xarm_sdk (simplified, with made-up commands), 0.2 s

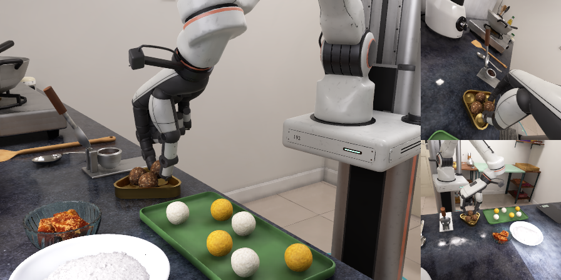R 680 5 44, 0 0 -100, -16 -99 0, 13, tips 21 42 177, 21 91 178, 9 63 94, -14 59 84, -31 58 76. Camera 1132 618 309, -66 -70 -28, -73 69 0
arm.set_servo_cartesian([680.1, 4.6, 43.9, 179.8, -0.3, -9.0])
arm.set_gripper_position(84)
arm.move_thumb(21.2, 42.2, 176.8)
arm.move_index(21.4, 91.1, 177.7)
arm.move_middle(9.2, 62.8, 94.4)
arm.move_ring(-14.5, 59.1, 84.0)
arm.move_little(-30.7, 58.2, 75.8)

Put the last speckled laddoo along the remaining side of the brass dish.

arm.set_servo_cartesian([679.9, 4.5, 33.8, 179.9, -0.3, -9.0])
arm.set_gripper_position(75)
arm.move_middle(9.0, 62.3, 94.7)
arm.move_ring(-14.4, 58.7, 84.5)
arm.move_little(-29.9, 58.1, 75.6)
